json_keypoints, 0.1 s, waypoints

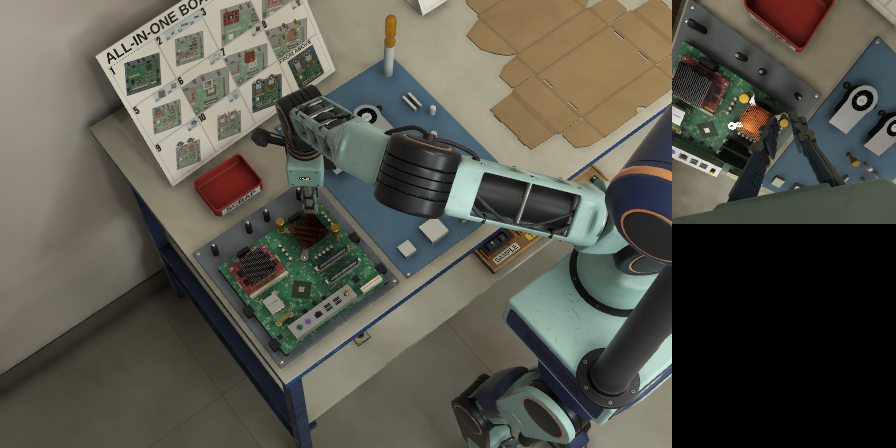R 510 239 73, 1 -1 -100, 76 -65 1, 23. Base. Camera -185 678 1521, 38 -27 -88, -61 -80 -2
{"arm": {"points": [509.1, 240.3, 192.8, 493.8, 252.5, 72.5, 526.2, 224.7, 73.1]}, "base": [0.0, 0.0, 0.000]}

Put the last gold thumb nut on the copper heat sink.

{"arm": {"points": [508.5, 239.5, 194.3, 493.7, 251.9, 73.9, 526.4, 224.5, 74.7]}, "base": [-0.1, -0.4, 0.000]}
